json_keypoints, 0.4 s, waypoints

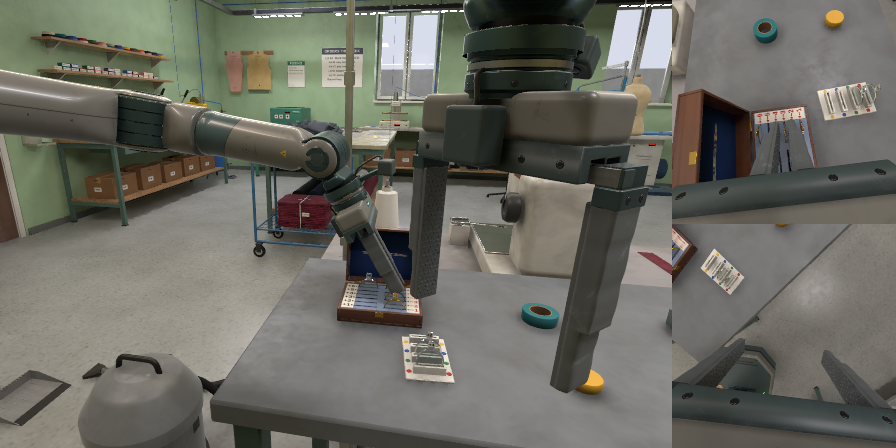R 666 -282 206, 0 0 -100, 0 -100 0, 128. L 839 45 58, 39 -31 -87, -61 -79 1, 14. Camera 431 -465 364, 47 84 -29, 87 -48 1
{"right": {"points": [666.2, -282.3, 325.8, 666.1, -208.2, 205.9, 665.8, -356.2, 205.8]}, "left": {"points": [792.3, 82.2, 162.1, 828.8, 31.6, 58.2, 849.6, 58.6, 57.9]}}

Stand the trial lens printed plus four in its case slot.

{"right": {"points": [666.0, -282.4, 325.9, 666.0, -208.4, 205.9, 665.8, -356.3, 205.8]}, "left": {"points": [790.5, 79.3, 186.8, 827.2, 28.5, 83.0, 848.5, 56.3, 82.9]}}
